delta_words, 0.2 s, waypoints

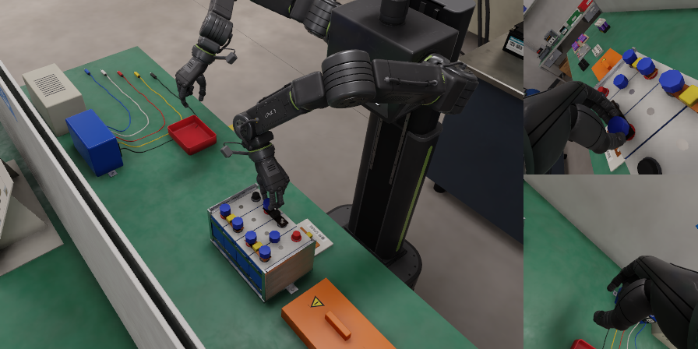R -186 787 1074, 0 100 0, -80 0 -61, 21, tips 13 16 105, 13 62 105, 5 36 62, -8 34 56, -18 33 50. L 18 897 806, 0 100 0, -54 0 84, 20, tips 12 -22 104, 19 -55 105, 4 -54 105, -8 -36 47, -18 -35 42. Base. Camera 1055, 0 71 71, 100 0 0

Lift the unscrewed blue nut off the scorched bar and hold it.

R right 0 cw 1t500500500i500500500m500500499r500500500l500500500 L left 2 up 6 away 1 ccw 12 close 14t504485496i499507498m500504499r500501501l500500500 B500500500
